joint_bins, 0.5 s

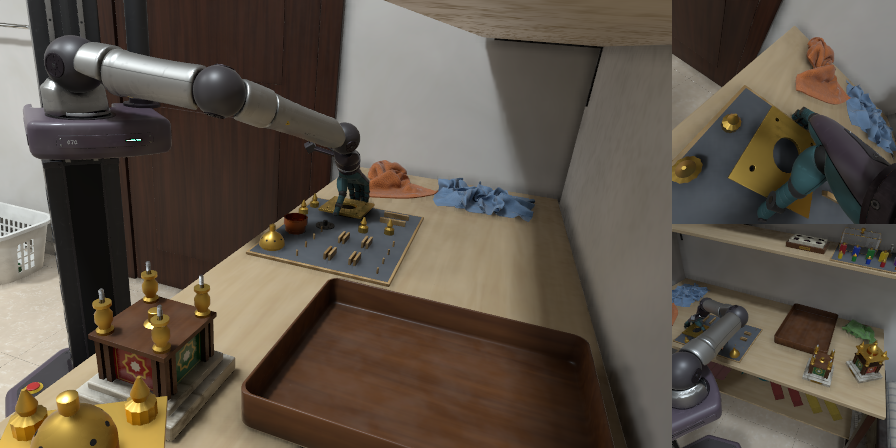R joints -39 93 70 59 -60 45 -42, 227 617 22, 5 -7 -100, -59 80 -8, 96, tips 16 -23 117, 21 128 109, 4 121 119, -13 127 109, -28 108 100. Torso joints 734. Camera 1263 -113 472, -77 52 -37, 54 84 8

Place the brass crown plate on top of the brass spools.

128 128 128 128 128 128 128 255 128 133 131 128 126 129 128 126 127 128 127 128 129 128 127 128
